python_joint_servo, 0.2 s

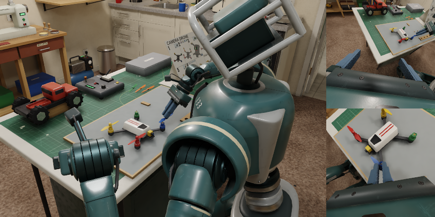R joints 83 91 -92 137 -95 47 -4, 362 -245 94, 39 45 -81, 75 -66 0, 11. L joints -8 57 58 143 -72 90 -2, 303 282 268, 59 -56 -58, -69 -72 -1, 110. Torso joints 326. Base. Camera -73 654 674, 39 -78 -48, -89 -45 1
right.servo_j([1.443, 1.596, -1.610, 2.398, -1.653, 0.825, -0.062])
right.gripper.move(0.011)
left.servo_j([-0.148, 0.988, 1.006, 2.497, -1.251, 1.564, -0.036])
left.gripper.move(0.110)
torso.move(0.326)
base.move(0.000, 0.000, 0.000)

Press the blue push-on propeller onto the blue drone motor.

right.servo_j([1.437, 1.541, -1.609, 2.385, -1.701, 0.823, 0.006])
right.gripper.move(0.000)
